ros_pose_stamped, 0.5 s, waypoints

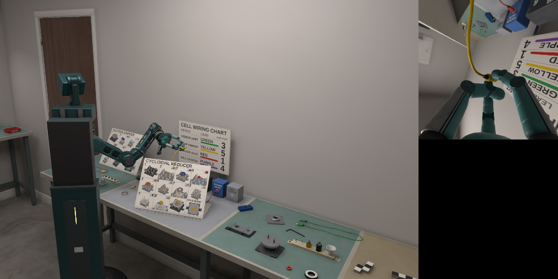R 81 -596 1180, -45 -84 -30, 84 -51 17, 16, tips 0 22 125, 14 8 156, -10 6 154. Base. Camera -1897 -430 1805, 95 -16 -28, -16 -99 3
pose: {position: {x: 0.0811, y: -0.5957, z: 1.1798}, orientation: {x: 0.726, y: 0.348, z: -0.479, w: 0.350}}
gripper: {position: 0.0163}
thumb: {thumb_x: 0.0000, thumb_y: 0.0219, thumb_z: 0.1246}
index: {index_x: 0.0137, index_y: 0.0079, index_z: 0.1562}
middle: {middle_x: -0.0100, middle_y: 0.0058, middle_z: 0.1535}
base: {forward: 0.0000, left: 0.0000, turn_left: 0.000}

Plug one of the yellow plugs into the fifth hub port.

pose: {position: {x: 0.0935, y: -0.6503, z: 0.9800}, orientation: {x: 0.755, y: 0.470, z: -0.256, w: 0.378}}
gripper: {position: 0.0018}
thumb: {thumb_x: 0.0000, thumb_y: 0.0216, thumb_z: 0.1245}
index: {index_x: 0.0009, index_y: 0.0000, index_z: 0.1497}
middle: {middle_x: 0.0019, middle_y: -0.0006, middle_z: 0.1469}
base: {forward: -0.0001, left: 0.0000, turn_left: 0.000}
